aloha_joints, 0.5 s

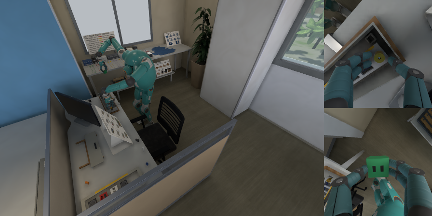R joints 78 126 -86 131 -79 67 -6, 245 -470 959, 0 -1 -100, -90 -43 1, 42, tips 0 -29 145, 12 29 146, -12 29 146. L joints 85 37 -85 70 -93 72 85, 544 122 804, 1 0 -100, 84 55 1, 37, tips 0 32 147, 12 -22 146, -12 -23 146. Torso joints 477. Base. Camera 978 1379 1815, -54 -53 -66, -68 73 -3
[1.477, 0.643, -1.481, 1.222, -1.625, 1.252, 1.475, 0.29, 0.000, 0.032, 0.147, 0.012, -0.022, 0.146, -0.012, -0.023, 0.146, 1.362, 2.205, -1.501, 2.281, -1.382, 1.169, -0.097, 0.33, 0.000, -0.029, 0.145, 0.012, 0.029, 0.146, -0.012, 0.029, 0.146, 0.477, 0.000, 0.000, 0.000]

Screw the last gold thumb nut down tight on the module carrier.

[1.473, 0.650, -1.481, 1.221, -1.624, 1.252, 1.473, 0.20, 0.000, 0.021, 0.146, 0.012, -0.018, 0.146, -0.012, -0.019, 0.146, 1.364, 2.207, -1.499, 2.282, -1.381, 1.171, -0.096, 0.21, 0.000, -0.001, 0.135, 0.012, 0.006, 0.138, -0.012, 0.006, 0.139, 0.476, 0.000, 0.000, 0.001]
